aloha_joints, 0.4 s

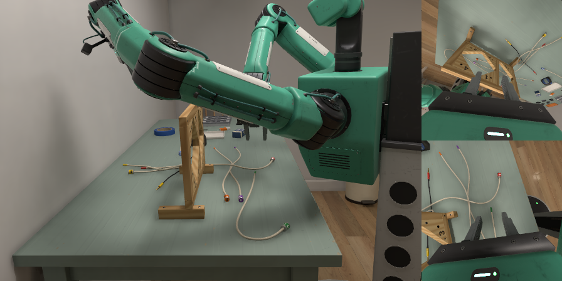R joints 134 -9 -106 115 -56 85 -5, 328 46 949, 18 -44 -88, -93 -37 0, 46. L joints 128 54 -102 82 131 -113 -92, 536 356 1154, -22 -27 -94, 77 -64 0, 47. Torso joints 499. Base. Camera -179 1100 1243, 53 -81 -25, -84 -54 -5
[2.236, 0.941, -1.789, 1.435, 2.292, -1.976, -1.602, 0.43, 2.337, -0.149, -1.844, 2.002, -0.982, 1.479, -0.090, 0.42, 0.499, 0.000, 0.000, 0.000]

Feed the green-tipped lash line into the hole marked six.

[2.127, 0.939, -1.777, 1.446, 2.298, -1.894, -1.737, 0.52, 2.263, -0.213, -1.925, 2.006, -1.065, 1.399, -0.046, 0.37, 0.499, 0.000, 0.000, 0.000]
